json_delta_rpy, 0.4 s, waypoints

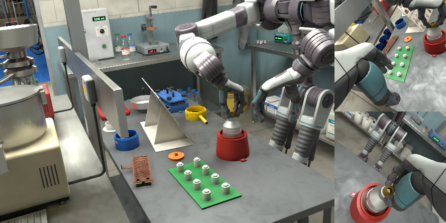R 503 183 195, 0 0 -100, -100 -10 0, 21, tips 21 37 153, 34 81 154, 9 77 154. L 569 540 304, 1 0 -100, -65 76 -1, 69, tips 21 -13 153, 34 -102 155, 9 -103 155. Base. Camera 1265 1349 716, -35 -88 -34, -91 40 -9

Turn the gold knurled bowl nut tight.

{"right": {"position": {"x": -1.5, "y": -0.4, "z": 0.4}, "rotation": {"roll": -0.1, "pitch": 0.6, "yaw": -49.6}, "grip": 0.05, "thumb": {"thumb_x": 1.7, "thumb_y": 8.6, "thumb_z": -1.9}, "index": {"index_x": -0.7, "index_y": -3.6, "index_z": -0.9}, "middle": {"middle_x": -0.2, "middle_y": -4.1, "middle_z": -1.6}}, "left": {"position": {"x": -0.7, "y": 0.3, "z": 0.0}, "grip": 0.59, "index": {"index_x": 0.0, "index_y": -0.2, "index_z": 0.0}, "middle": {"middle_x": 0.0, "middle_y": -0.2, "middle_z": 0.0}}, "base": {"forward": -0.1, "left": 0.0, "turn_left": 0.0}}
